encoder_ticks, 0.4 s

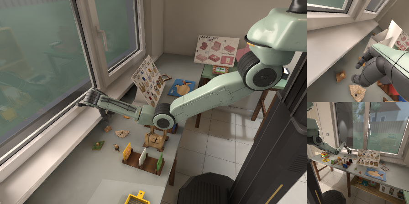R joints -6 47 61 -39 -105 79, 762 -50 106, -1 -1 -100, 9 -100 1, 12, tips 19 34 149, 21 78 151, 8 52 89, -14 48 80. Torso joints 553. Base. Camera 280 617 779, 23 -78 -59, -96 -27 -2
1976,2577,2747,1603,851,2950,12,19,34,149,21,78,151,8,52,89,-14,48,80,553,0,0,2048

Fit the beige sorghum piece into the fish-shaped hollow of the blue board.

1977,2586,2718,1613,866,2967,12,19,34,149,21,79,151,8,52,89,-14,48,79,553,0,0,2048
